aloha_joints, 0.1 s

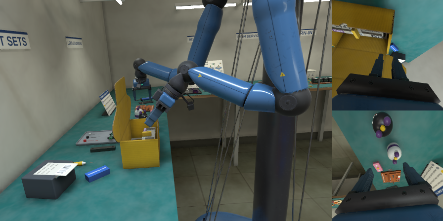R joints 32 14 93 -16 -94 50, 458 -525 144, 3 -34 -94, 100 8 0, 83. L joints -36 -22 131 -21 -74 31, 393 80 189, 64 -5 -77, 8 100 0, 26. Torso joints 777. Base. Camera 351 861 449, -2 -96 -28, -100 4 -6
[-0.635, -0.389, 2.294, -0.358, -1.300, 0.544, 0.28, 0.562, 0.243, 1.620, -0.280, -1.642, 0.879, 0.88, 0.777, 0.000, 0.000, 0.000]

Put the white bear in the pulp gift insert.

[-0.641, -0.392, 2.297, -0.363, -1.301, 0.549, 0.28, 0.565, 0.240, 1.626, -0.278, -1.643, 0.876, 0.88, 0.777, 0.022, 0.008, -0.009]
